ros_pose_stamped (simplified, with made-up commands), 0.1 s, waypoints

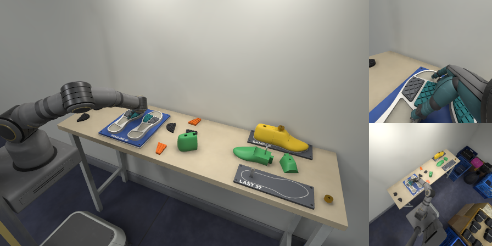R 528 -117 42, -1 60 -80, 100 5 3, 59, tips 13 -9 103, 13 87 104, 6 36 57. Base. Camera -256 -778 662, 75 35 -57, 42 -91 1
pose: {position: {x: 0.5280, y: -0.1167, z: 0.0421}, orientation: {x: -0.649, y: -0.692, z: -0.228, w: 0.218}}
gripper: {position: 0.0585}
thumb: {thumb_x: 0.0133, thumb_y: -0.0093, thumb_z: 0.1033}
index: {index_x: 0.0126, index_y: 0.0875, index_z: 0.1043}
middle: {middle_x: 0.0055, middle_y: 0.0361, middle_z: 0.0571}
base: {forward: 0.0000, left: 0.0000, turn_left: 0.000}

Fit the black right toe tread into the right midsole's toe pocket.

pose: {position: {x: 0.5359, y: -0.1572, z: 0.0721}, orientation: {x: -0.657, y: -0.706, z: -0.187, w: 0.183}}
gripper: {position: 0.0599}
thumb: {thumb_x: 0.0127, thumb_y: -0.0114, thumb_z: 0.1030}
index: {index_x: 0.0127, index_y: 0.0885, index_z: 0.1039}
middle: {middle_x: 0.0055, middle_y: 0.0366, middle_z: 0.0615}
base: {forward: 0.0000, left: 0.0005, turn_left: 0.000}
